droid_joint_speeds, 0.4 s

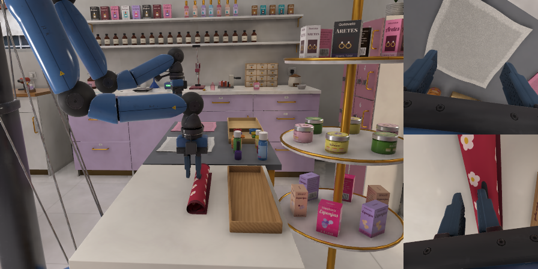R joints -5 10 81 0 -91 111, 494 -181 51, 0 0 -100, 96 -27 0, 22. L joints 11 16 99 0 -115 -11, 510 301 196, 0 0 -100, 0 100 0, 94. Torso joints 795. Base. Camera 348 -1055 407, 19 95 -25, 98 -20 -2

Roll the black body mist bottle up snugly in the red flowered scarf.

[0.08, 0.29, -0.41, 0.00, 0.12, -0.08, 0.76, 0.00, 0.00, 0.01, 0.00, 0.00, 0.00, 0.00, 0.000, 0.000, 0.000, 0.000]
